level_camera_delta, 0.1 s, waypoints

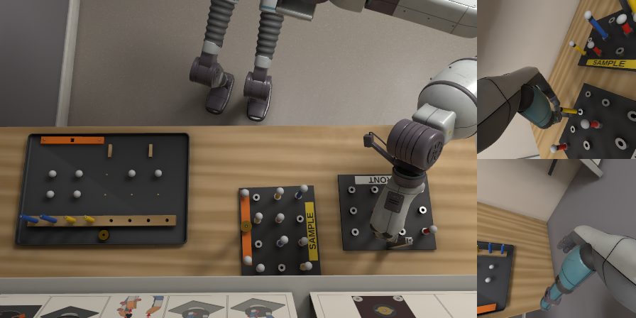R -646 837 319, 0 100 0, -47 0 -88, 119, tips 21 -14 152, 30 130 154, 6 130 155. L 361 1031 122, 36 91 -19, 44 1 90, 3, tips 18 -42 153, 25 -74 155, 9 -56 79. Camera 1154, 0 96 27, 100 0 0

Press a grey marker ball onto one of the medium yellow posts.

R500501500501499500500 L498512500501500499497t503488496i501513496m500500500
